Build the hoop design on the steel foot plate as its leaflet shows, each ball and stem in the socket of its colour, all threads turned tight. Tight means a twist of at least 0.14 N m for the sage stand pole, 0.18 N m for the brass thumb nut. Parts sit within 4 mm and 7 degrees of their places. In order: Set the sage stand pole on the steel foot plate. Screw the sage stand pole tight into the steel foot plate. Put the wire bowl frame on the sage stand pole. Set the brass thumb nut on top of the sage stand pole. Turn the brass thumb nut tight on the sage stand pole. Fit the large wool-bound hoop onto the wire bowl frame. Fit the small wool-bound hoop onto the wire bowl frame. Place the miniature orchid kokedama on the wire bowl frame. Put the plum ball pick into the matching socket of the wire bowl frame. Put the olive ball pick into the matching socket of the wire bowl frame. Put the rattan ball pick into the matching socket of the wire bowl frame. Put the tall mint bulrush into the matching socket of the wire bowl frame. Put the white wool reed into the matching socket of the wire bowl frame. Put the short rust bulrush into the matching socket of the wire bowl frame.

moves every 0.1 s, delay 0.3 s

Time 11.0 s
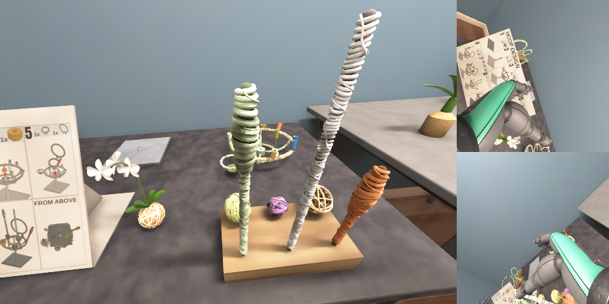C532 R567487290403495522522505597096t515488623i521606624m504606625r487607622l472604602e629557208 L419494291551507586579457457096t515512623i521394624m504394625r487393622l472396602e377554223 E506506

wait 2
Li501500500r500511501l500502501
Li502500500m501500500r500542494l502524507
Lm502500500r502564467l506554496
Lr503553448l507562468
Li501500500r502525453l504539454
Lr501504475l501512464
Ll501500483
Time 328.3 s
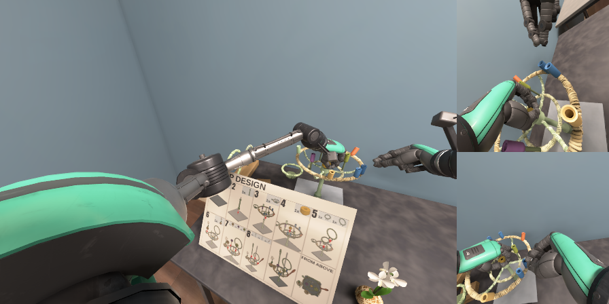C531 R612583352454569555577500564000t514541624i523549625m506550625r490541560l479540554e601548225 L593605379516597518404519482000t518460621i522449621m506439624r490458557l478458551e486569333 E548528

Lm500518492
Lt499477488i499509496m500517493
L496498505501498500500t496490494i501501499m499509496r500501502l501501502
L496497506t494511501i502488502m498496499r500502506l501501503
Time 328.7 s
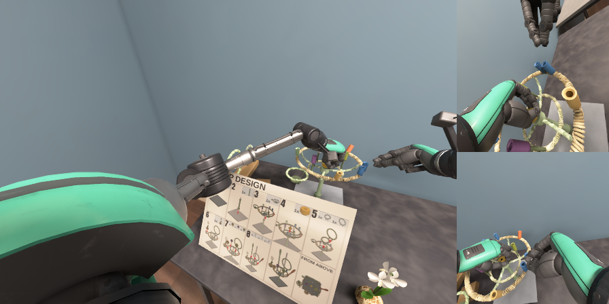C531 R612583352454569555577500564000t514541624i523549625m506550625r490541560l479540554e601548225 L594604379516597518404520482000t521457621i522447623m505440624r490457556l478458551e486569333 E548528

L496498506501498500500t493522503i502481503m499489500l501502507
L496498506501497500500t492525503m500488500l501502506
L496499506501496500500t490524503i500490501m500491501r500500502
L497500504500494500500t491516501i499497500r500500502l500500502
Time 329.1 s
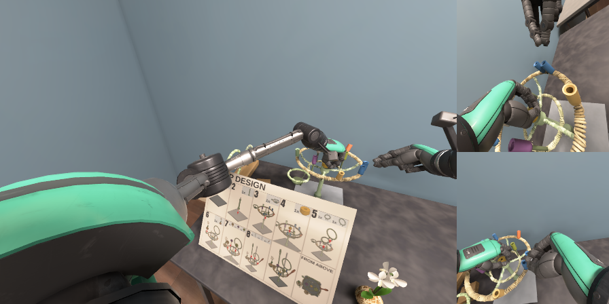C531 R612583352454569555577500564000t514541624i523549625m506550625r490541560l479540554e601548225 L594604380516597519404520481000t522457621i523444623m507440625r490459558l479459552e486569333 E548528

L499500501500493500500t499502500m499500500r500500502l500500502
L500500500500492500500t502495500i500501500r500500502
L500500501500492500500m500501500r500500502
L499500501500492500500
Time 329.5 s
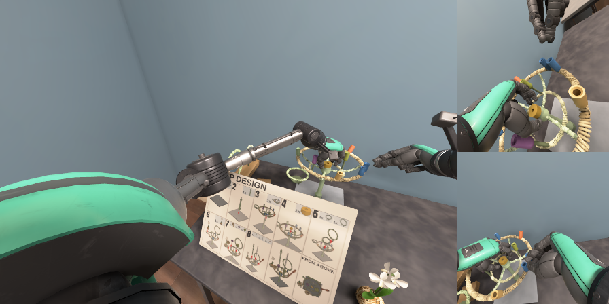C532 R613583352454570555577500564000t514541624i523549625m506550625r490541560l479540554e602548225 L593604381515597520405520475041t513483624i524428626m507428625r490459563l479461558e486569333 E548528

L498500502500492500500t501497500i500501499r500500501
L499500501500492500500
L500499500
hold
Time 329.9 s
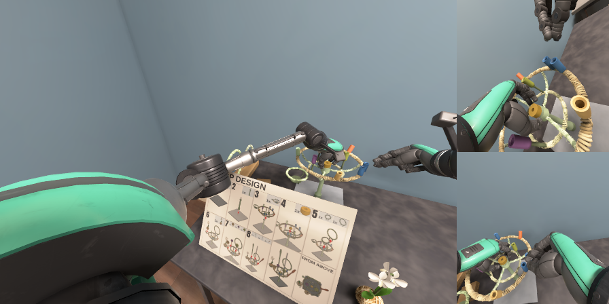C531 R613583352454569555577500564000t514541624i523549625m506550625r490541560l479540554e602548225 L592604382513597522409520464035t515479624i524428626m506429625r490459565l479461560e486569333 E548528

hold
hold
L500499500500494500500
L500499500500488500500
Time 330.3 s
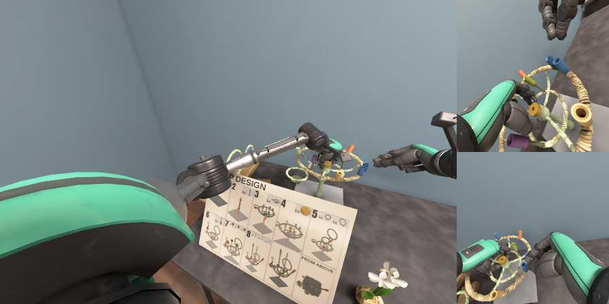C531 R613583352454569555577500564000t514541624i523549625m506550625r490541560l479540554e602548225 L592604382511597523412520458033t515477624i524429625m506429625r490459566l479461560e486570333 E548528

L501500499500486500500
L501500500501485500500
L501499499501485500500
L500499499500487500500
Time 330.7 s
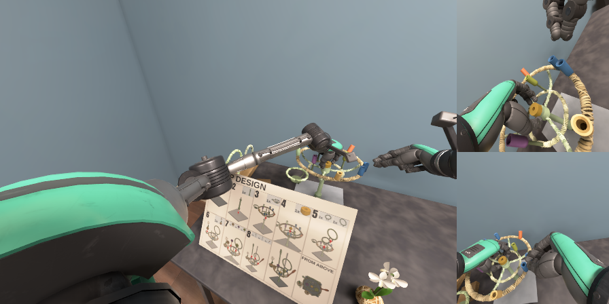C531 R613583352454570555577500564000t514541624i523549625m506550625r490541560l479540554e602548225 L592604382509597524417520448033t515477624i524429625m506429625r490459566l479461560e487570332 E548528

L500499500500492501500
L500500500
hold
L499500500500500500500
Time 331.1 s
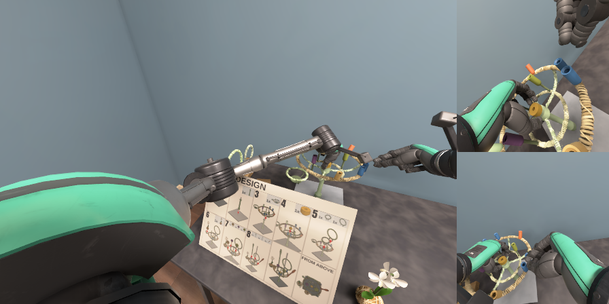C531 R613583352454570555577500564000t514541624i523549625m506550625r490541560l479540554e602548225 L592604382504597525429520433033t515477624i524429625m506429625r490459566l479461560e491571331 E548528

Lt500499500i500501500m500502500
Lt500493500i500507500m500508500
L500500499500501500500t500490500i500510500m500511500
L500500499500502500500t500492500i500508500m500504500
L500500500500502500500t501490497i499503499m500504498r500500499l500500499
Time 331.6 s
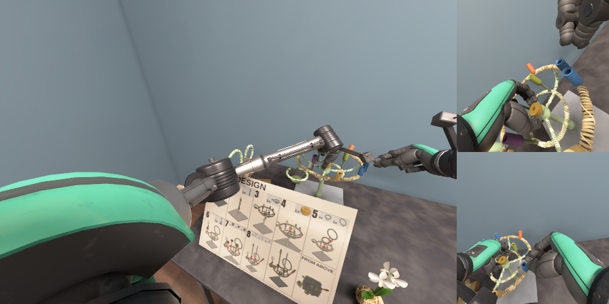C531 R613583352454570555577500564000t514541624i523549625m506550625r490541560l479540554e602548225 L592604383503597525429520432032t515477624i524430625m506430625r490459566l479461560e492571330 E548528

L500501500500502500500t503473490i498510496m499511494r500500497l500500497
L500500500500502500500t505460480i497518492m499519490
L500499500500505500500r500500497l501500497
L500499500500509500500t505460480i496521492m499521490r500500497l501499497
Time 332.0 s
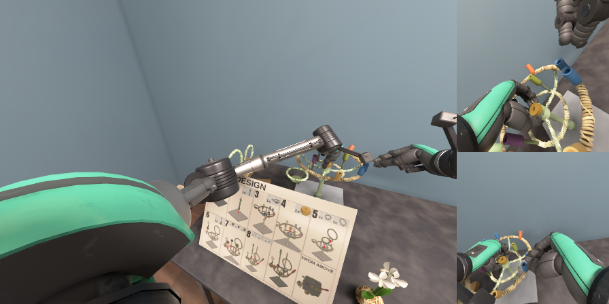C531 R613583352454570555577500564000t514541624i523549625m506550625r490541560l479540554e602548225 L592604383504597525428520434023t515472624i524434625m506434625r490459565l479461559e492571330 E548528

L500499500500512499500
L500499500500514499500r500500497l500500498
L500499501501515499500i497522492r500499497l500500498
L501499501501515499500
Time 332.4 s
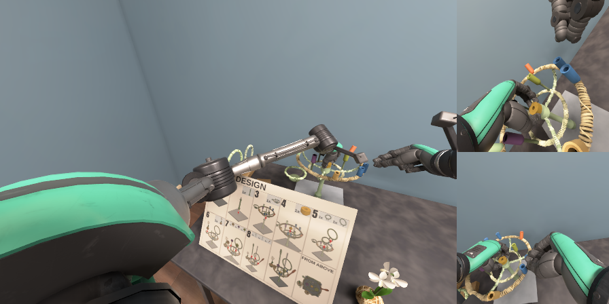C531 R613583352454570555577500564000t514541624i523549625m506550625r490541560l479540554e602548225 L592604382506597525422520441020t516470624i524435625m505435625r490460561l479460555e490571331 E548528

L500499501500515499500t504461480r500499498l500499498
L500499501500515500500e496494504
L501499500500515500500t503461480r499499498l500499498
L501499500500514499500
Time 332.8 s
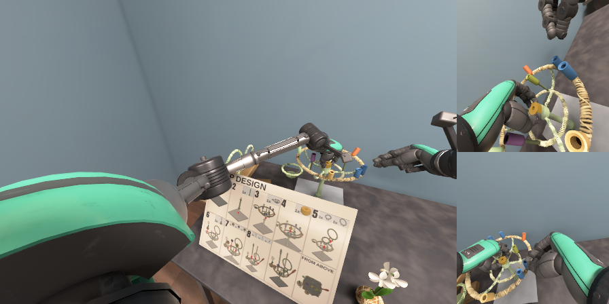C531 R613583352454570555577500564000t514541624i523549625m506550625r490541560l479540554e602548225 L592604382511597523411520459020t516470624i523434625m504436625r490459558l479460553e487570332 E548528

L501499500500509498500
hold
Lt501461480r500499500l500499500
hold
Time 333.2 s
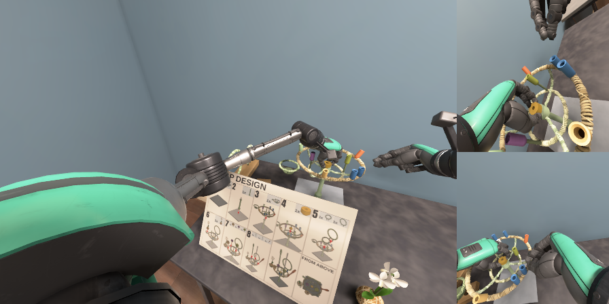C532 R613583352454570555577500564000t514541624i523549625m506550625r490541560l479540554e602548225 L592604383515597520405520477020t517470624i523434625m504436625r490458556l478459551e486568333 E548528

L502499499501501500500
L501499499501504500500t500461480
L501499499500506499500
L502499499500507499500t499462481
L502499499500507499500
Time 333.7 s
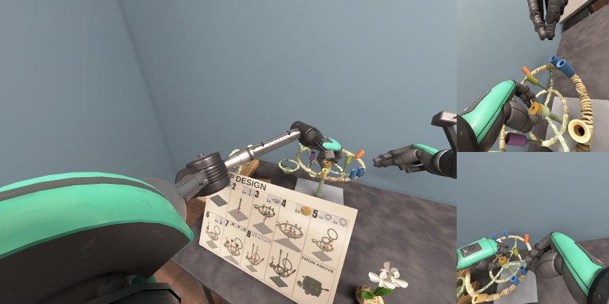C531 R613583352454570555577500564000t514541624i523549625m506550625r490541560l479540554e602548225 L592604383516597520404520479019t517470624i523434625m504436625r490457556l478458551e486568333 E548528

L501499499500507499500
L502499499500507499500
L502499499500508500500
L502499499500507500500t498461481
